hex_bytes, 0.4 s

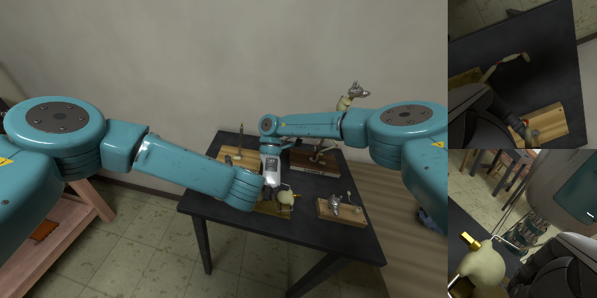R 149 466 325, 4 100 -4, -23 -3 -97, 0, tips 14 46 124, 21 54 126, 4 53 125. L 18 374 382, -9 6 99, -14 -99 5, 8, tips 20 -29 124, 16 -61 124, 7 -45 63. Base. Head -6 40. Camera 1378, 0 64 77, 100 0 0

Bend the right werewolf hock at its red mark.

800800800800800800FFF8008008008008008008008008008358388058217FE4EDD577F189F8237EE7608207FC80A87C800800800800800
